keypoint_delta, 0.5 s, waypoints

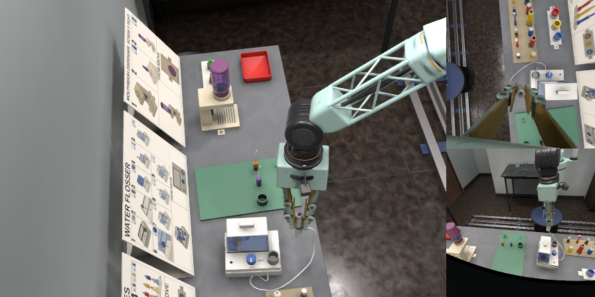R 112 1351 752, -1 99 -15, -99 1 13, 22. Camera 1546, -5 81 59, 100 6 0

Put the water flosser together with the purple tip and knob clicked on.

R430516459481498498525498486
